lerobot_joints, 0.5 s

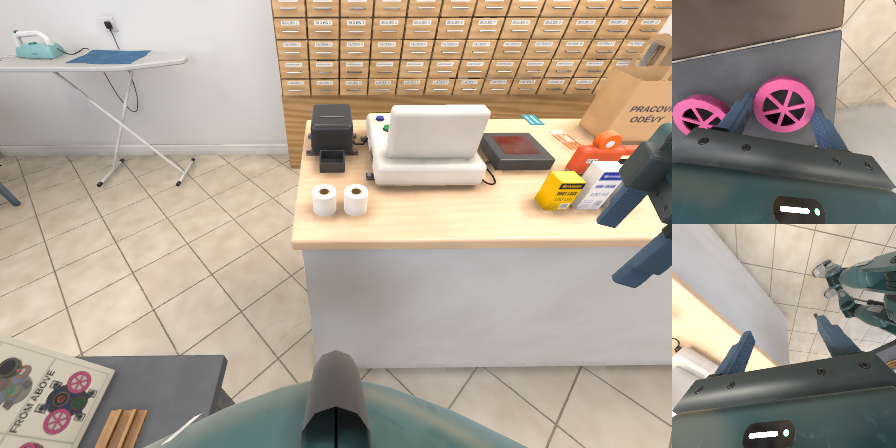R joints 81 77 -57 124 -77 111 -17, 334 -328 316, 0 1 -100, -91 41 1, 88. L joints 61 91 -103 66 -69 52 -144, 254 683 16, 0 0 -100, 93 -37 0, 76. Torso joints 498. Base. Head 0 45. Camera 111 0 569, 71 0 -70, 0 -100 0
{"right_j1.pos": 81.4, "right_j2.pos": 76.7, "right_j3.pos": -57.1, "right_j4.pos": 124.0, "right_j5.pos": -77.0, "right_j6.pos": 111.2, "right_j7.pos": -16.6, "right_grip.pos": 80, "left_j1.pos": 60.7, "left_j2.pos": 91.2, "left_j3.pos": -103.0, "left_j4.pos": 66.3, "left_j5.pos": -69.2, "left_j6.pos": 52.2, "left_j7.pos": -144.1, "left_grip.pos": 69, "t1.pos": 497.9, "forward.pos": 0.0, "left.pos": 0.0, "turn_left.pos": 0.0, "pan.pos": 0.0, "tilt.pos": 44.7}

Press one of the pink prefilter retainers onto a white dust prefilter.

{"right_j1.pos": 81.8, "right_j2.pos": 76.5, "right_j3.pos": -56.8, "right_j4.pos": 123.7, "right_j5.pos": -76.6, "right_j6.pos": 111.7, "right_j7.pos": -16.4, "right_grip.pos": 80, "left_j1.pos": 67.1, "left_j2.pos": 98.2, "left_j3.pos": -97.5, "left_j4.pos": 73.3, "left_j5.pos": -77.1, "left_j6.pos": 62.2, "left_j7.pos": -140.3, "left_grip.pos": 60, "t1.pos": 494.7, "forward.pos": -0.1, "left.pos": 0.0, "turn_left.pos": 0.0, "pan.pos": 0.0, "tilt.pos": 44.7}
